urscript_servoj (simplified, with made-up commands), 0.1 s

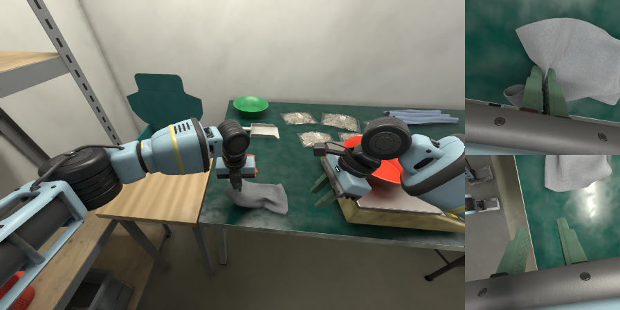R joints 98 49 -63 107 89 -90 -38, 498 -202 125, -2 29 -96, 100 4 -1, 35. L joints 108 13 -85 78 79 -85 67, 562 20 58, 2 -8 -100, 5 -100 8, 4. Torso joints 360. Base. Head 5 42. Camera 214 7 517, 74 6 -67, 9 -100 0
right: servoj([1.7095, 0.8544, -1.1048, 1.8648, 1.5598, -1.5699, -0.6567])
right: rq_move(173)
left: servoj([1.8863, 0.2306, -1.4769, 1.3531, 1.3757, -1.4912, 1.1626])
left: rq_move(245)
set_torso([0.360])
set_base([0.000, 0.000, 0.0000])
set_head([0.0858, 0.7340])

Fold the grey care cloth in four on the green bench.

left: servoj([1.9026, 0.2378, -1.4498, 1.3627, 1.4006, -1.5122, 1.1516])
left: rq_move(246)
set_base([0.000, 0.000, 0.0002])
